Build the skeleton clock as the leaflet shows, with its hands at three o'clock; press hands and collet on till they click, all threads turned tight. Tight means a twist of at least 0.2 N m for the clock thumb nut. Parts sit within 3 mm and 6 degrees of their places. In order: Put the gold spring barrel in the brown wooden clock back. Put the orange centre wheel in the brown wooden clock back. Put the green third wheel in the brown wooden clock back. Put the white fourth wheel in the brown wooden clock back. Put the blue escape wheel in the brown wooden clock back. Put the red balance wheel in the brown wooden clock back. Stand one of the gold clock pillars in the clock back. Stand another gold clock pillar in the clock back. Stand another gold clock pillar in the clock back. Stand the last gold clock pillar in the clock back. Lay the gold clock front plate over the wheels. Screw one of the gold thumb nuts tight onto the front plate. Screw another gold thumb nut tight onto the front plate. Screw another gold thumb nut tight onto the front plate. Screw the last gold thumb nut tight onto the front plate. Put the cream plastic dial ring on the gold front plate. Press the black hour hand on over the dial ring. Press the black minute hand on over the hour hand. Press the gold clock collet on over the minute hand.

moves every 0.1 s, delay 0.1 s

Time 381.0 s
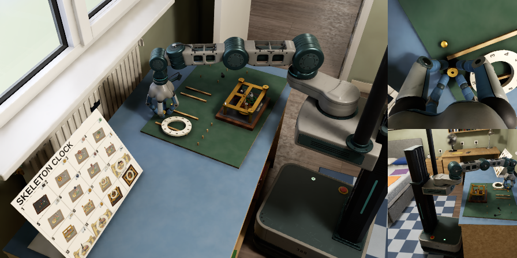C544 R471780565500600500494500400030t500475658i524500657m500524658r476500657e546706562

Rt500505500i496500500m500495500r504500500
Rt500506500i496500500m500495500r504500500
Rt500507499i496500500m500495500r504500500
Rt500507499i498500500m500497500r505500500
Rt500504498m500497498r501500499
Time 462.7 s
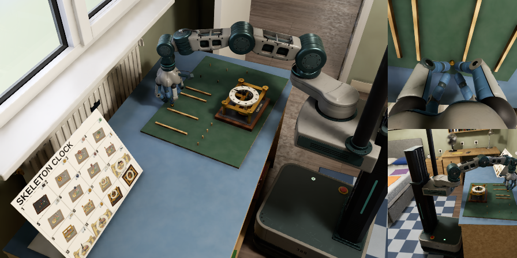C544 R479774578501600500411501454021t500480657i520500658m500520657r480500657e553695571

R506516499
hold
R503503499
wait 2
R503501499t500505500i495500500m500495500r505500500
R503500499
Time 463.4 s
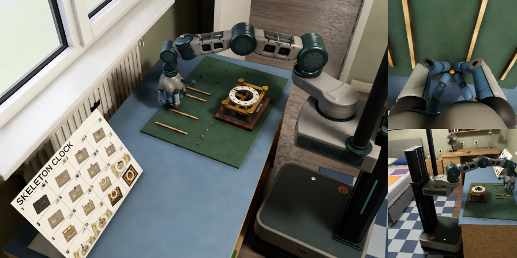C544 R480780578500600500411500455021t500480657i519500657m500519657r481500657e554696571

Rt500505500r505500500
R503500500500500500500t500505500i494500500m500495500r505500500
Rt500505500i495500500m500495500r505500500
Rt500500499i499500500m500499500r503500500
Rt500503498i495500497m500495497r505500497
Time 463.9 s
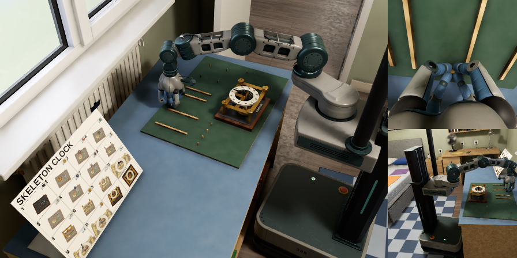C544 R480780578500600500411500455009t500486658i515500658m500514658r486500658e553696571

hold
R504498499
R504493499
R503486499
R505480499
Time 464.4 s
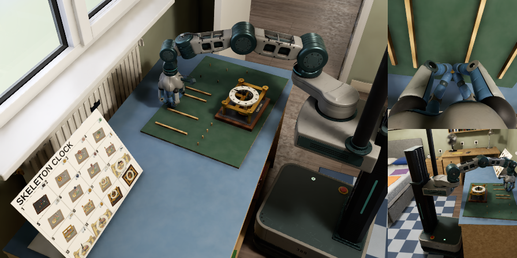C544 R480778578500600500411500454008t500486657i514500658m500514657r486500657e554695571

R517475499
R531474498e518487508
R542477497
R548483496
R551486496
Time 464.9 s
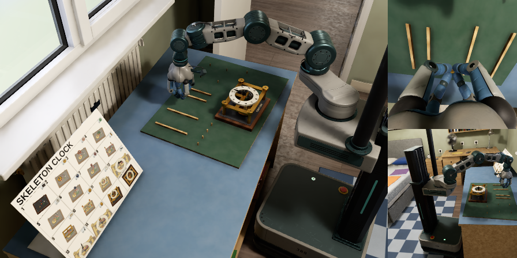C544 R493766577499600500411500454008t500486657i514500658m500514657r486500657e565685573

R553486496
R553485496
R552485495
R552486495
R552486496e534487502
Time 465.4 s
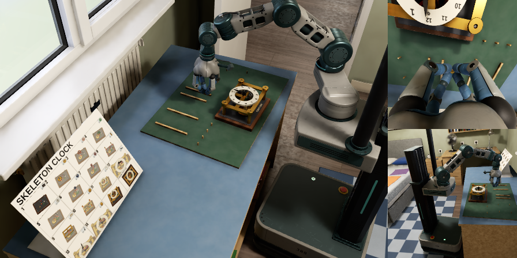C544 R519758575499600500411499454008t500486657i514500658m500514657r486500657e589669574

R552486496e533486502
R552486496e532485501
R547488495
R542488496
R532493497
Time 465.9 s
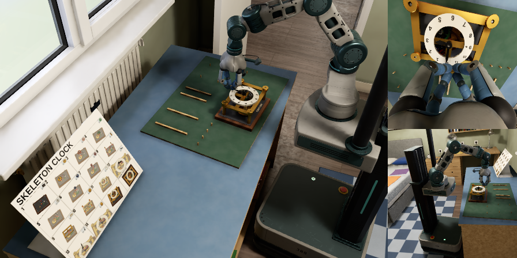C544 R545751574499600500411499455008t500486657i514500658m500514657r486500657e614657573

R520496498
R510498498
hold
hold
hold
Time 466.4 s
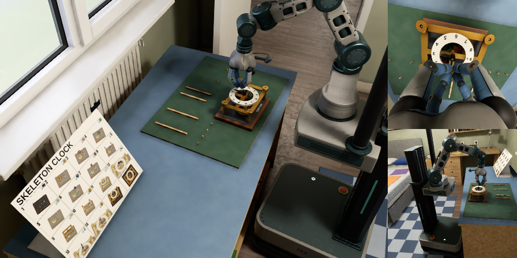C544 R552749573500600500411500454008t500486657i514500658m500514657r486500657e622653572

R506502498
R511504496
R514506494
R513508494
R509509497
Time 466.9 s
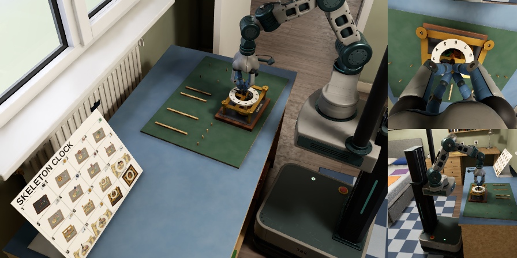C544 R556751572500600500411500454008t500486657i514500658m500514657r486500657e624653571

R504508499
R501505499
hold
R502501499
hold
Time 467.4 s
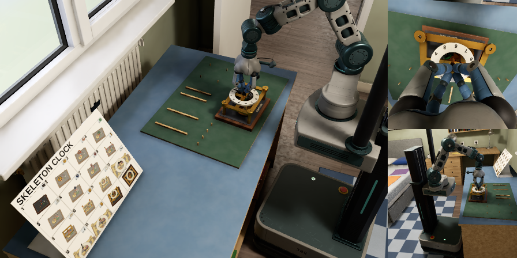C544 R557753572500600500411500455008t500487657i514500657m500514657r486500657e624653571

hold
hold
Rt500509496i485500492m500485492r515500492
Rt500517490i473500482m500473482r527500482
R502504499t500524484i464500472m500464472r536500472
R502507499t500524483i463500470m500463470r537500470
